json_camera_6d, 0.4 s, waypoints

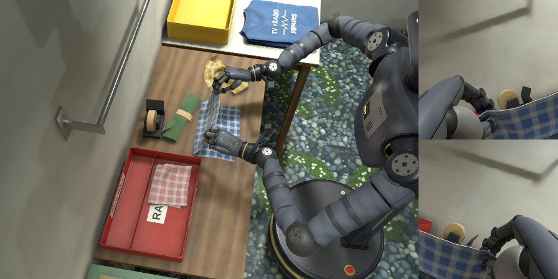R 34 -184 1551, -69 62 36, -70 -46 -55, 0, tips 16 43 122, 23 56 124, 7 56 123, -10 43 56, -22 41 51. L 5 -12 1436, -60 -6 80, 69 46 55, 0, tips 15 -43 122, 23 -56 124, 6 -55 123, -10 -43 56, -22 -42 51. Base. Camera 2099, 3 -54 -84
{"right": {"position": [0.034, -0.184, 1.551], "rotation": [0.174, 0.632, -0.755, -0.698, -0.462, -0.548], "gripper": 0.000, "thumb": [0.016, 0.043, 0.122], "index": [0.023, 0.056, 0.124], "middle": [0.007, 0.056, 0.123], "ring": [-0.010, 0.043, 0.056], "little": [-0.022, 0.041, 0.051]}, "left": {"position": [0.005, -0.012, 1.436], "rotation": [0.402, -0.885, 0.234, 0.694, 0.462, 0.553], "gripper": 0.000, "thumb": [0.015, -0.043, 0.122], "index": [0.023, -0.056, 0.124], "middle": [0.006, -0.055, 0.123], "ring": [-0.010, -0.043, 0.056], "little": [-0.022, -0.042, 0.051]}, "base": [0.000, 0.000, 0.000]}

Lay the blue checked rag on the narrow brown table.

{"right": {"position": [0.071, -0.154, 1.587], "rotation": [0.182, 0.637, -0.749, -0.676, -0.473, -0.566], "gripper": 0.000, "thumb": [0.016, 0.047, 0.121], "index": [0.023, 0.054, 0.123], "middle": [0.006, 0.055, 0.123], "ring": [-0.010, 0.043, 0.056], "little": [-0.021, 0.041, 0.051]}, "left": {"position": [0.044, 0.019, 1.473], "rotation": [0.408, -0.879, 0.245, 0.676, 0.472, 0.566], "gripper": 0.000, "thumb": [0.016, -0.045, 0.121], "index": [0.023, -0.053, 0.123], "middle": [0.006, -0.055, 0.123], "ring": [-0.011, -0.043, 0.055], "little": [-0.022, -0.042, 0.051]}, "base": [0.000, 0.000, 0.000]}
